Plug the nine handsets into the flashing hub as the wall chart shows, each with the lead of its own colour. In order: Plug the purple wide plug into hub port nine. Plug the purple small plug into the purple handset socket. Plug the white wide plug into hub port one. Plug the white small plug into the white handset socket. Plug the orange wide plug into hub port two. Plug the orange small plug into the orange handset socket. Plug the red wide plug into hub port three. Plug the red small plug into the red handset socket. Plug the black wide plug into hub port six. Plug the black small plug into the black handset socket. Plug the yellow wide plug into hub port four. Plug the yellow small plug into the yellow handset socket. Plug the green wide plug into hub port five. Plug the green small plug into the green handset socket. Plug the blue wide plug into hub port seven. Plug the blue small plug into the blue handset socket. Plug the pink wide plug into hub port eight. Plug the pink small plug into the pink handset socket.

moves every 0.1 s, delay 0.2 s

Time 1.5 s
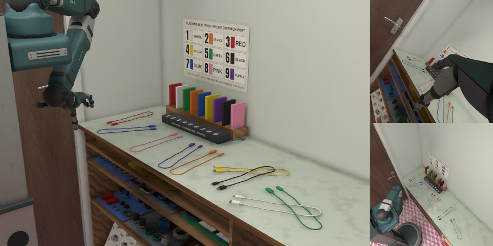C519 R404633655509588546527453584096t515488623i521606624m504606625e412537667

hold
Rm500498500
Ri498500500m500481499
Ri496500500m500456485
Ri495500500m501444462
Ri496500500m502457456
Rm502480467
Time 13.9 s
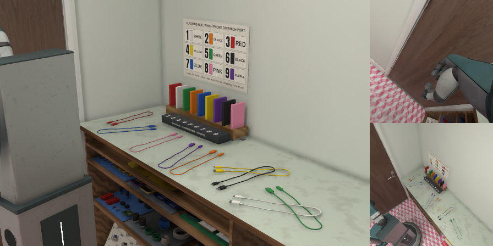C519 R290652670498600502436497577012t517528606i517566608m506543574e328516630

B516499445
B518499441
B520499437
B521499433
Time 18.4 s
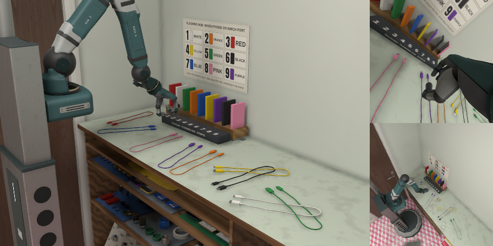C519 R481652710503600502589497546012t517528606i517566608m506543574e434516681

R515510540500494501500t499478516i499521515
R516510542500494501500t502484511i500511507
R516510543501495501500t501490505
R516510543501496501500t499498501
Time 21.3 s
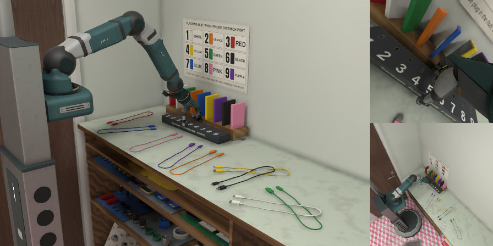C519 R507678768498600502578500563056t515498624i515595625m506543574e448555710

R499500499t500505493
Rt501504501i501491501
Rt501508505i501482500m500500497
Rt501513505i502476499
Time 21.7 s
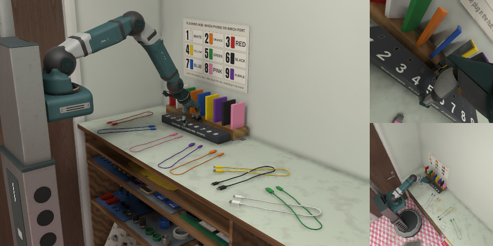C519 R507678768498600502578500563048t515506619i515595625m506543574e448555710

Rt500516502i501477499m500500497
R498501498t500518500m500500497
R495501496501501500500m500500497
R493501494502502500500m500500497
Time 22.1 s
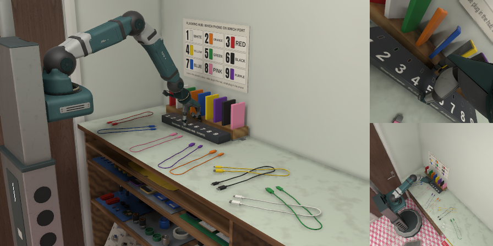C519 R507678768497600502578501563046t515506624i515591625m506544572e448555710

R491501492t501515499m500500497
R490502492501501500500
R490502491501502501500t502510500m500500497
R491502492
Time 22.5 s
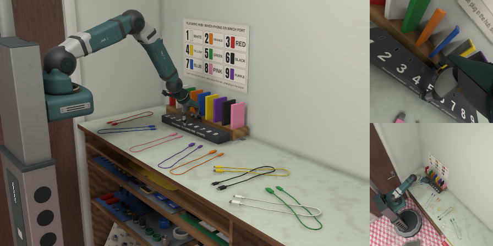C519 R506678767497600504579500562044t514511624i515596624m506544568e447554710

Rm500500497
R496501496
hold
Rm500501499
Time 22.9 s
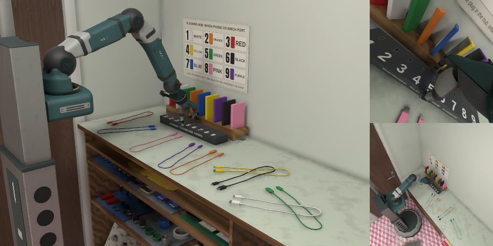C519 R503678765496600504580500560044t514511624i515596624m506544565e447552709

R496501496501501500500
R494501494501502501500
R492501493501502501500
R490502491501502501500t503510499
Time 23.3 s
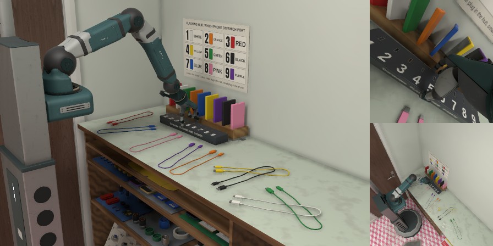C519 R503678765496600505580500559044t514511624i515597624m506545563e447552709

R493501494
R500501499t504510499
R503501501500500500500
Rt504513500
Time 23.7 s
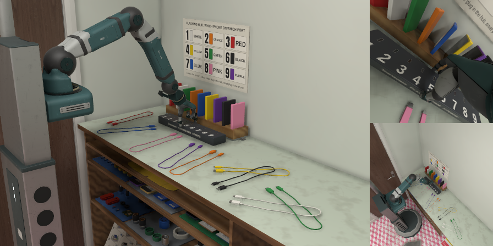C519 R501678764495600506581501558045t513509624i515595624m506545563e447551709

Rt504515499
hold
Rt505517499
R500501499
R501501499
R501501500t502508500i500489500
Rt500501500i500501500
R501501499t500499501i500503501
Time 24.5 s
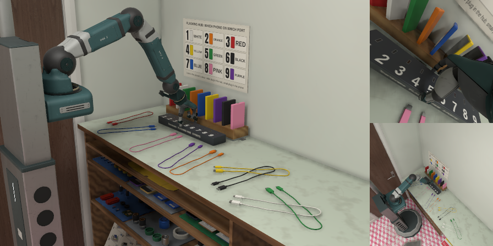C519 R502678764495600506581501558047t514507624i515592624m506545563e447552709

Rt500497501i500505501
Rt501495501i500505501m500499503
Rt501494500i500502500m500500506
Rm500498507
Rm500500506
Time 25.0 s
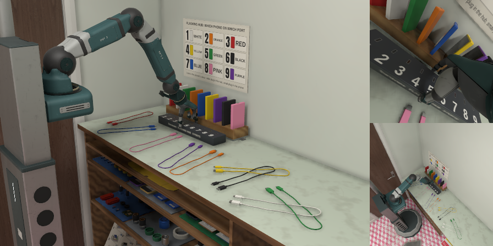C519 R502678764495600506581500558055t514501625i515598625m506544565e447552709

R500495500t501499500i500499500m500500505
R500486500
R500482494501502500500t501507499i500490496m500500503
R501484483502505500500t500511492i500487490
